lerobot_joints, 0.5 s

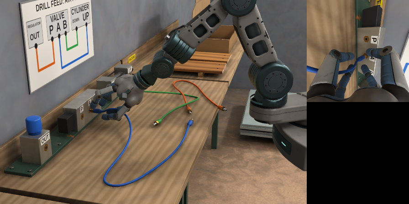R joints -14 15 18 123 14 -9 60, 733 -47 918, 72 -25 -64, 20 -82 54, 35, tips 0 -27 158, 45 0 157, 0 27 157, -26 0 157. Torso joints 534. Base. Camera 625 1302 1445, -4 -94 -35, -100 4 -1
{"j1.pos": -14.4, "j2.pos": 15.1, "j3.pos": 18.2, "j4.pos": 122.5, "j5.pos": 14.1, "j6.pos": -8.9, "j7.pos": 59.5, "grip.pos": 22, "thumb_x.pos": 0.0, "thumb_y.pos": -26.7, "thumb_z.pos": 157.5, "index_x.pos": 44.6, "index_y.pos": 0.0, "index_z.pos": 157.5, "middle_x.pos": 0.0, "middle_y.pos": 26.9, "middle_z.pos": 157.2, "ring_x.pos": -26.2, "ring_y.pos": 0.0, "ring_z.pos": 157.1, "t1.pos": 534.2, "forward.pos": 0.0, "left.pos": 0.0, "turn_left.pos": 0.0}

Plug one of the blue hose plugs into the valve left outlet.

{"j1.pos": -14.4, "j2.pos": 15.1, "j3.pos": 18.1, "j4.pos": 122.6, "j5.pos": 14.1, "j6.pos": -8.9, "j7.pos": 59.5, "grip.pos": 15, "thumb_x.pos": 0.0, "thumb_y.pos": -21.7, "thumb_z.pos": 157.5, "index_x.pos": 30.2, "index_y.pos": 0.0, "index_z.pos": 157.4, "middle_x.pos": 0.0, "middle_y.pos": 22.9, "middle_z.pos": 157.2, "ring_x.pos": -22.2, "ring_y.pos": 0.0, "ring_z.pos": 157.1, "t1.pos": 534.2, "forward.pos": 0.0, "left.pos": 0.0, "turn_left.pos": 0.0}
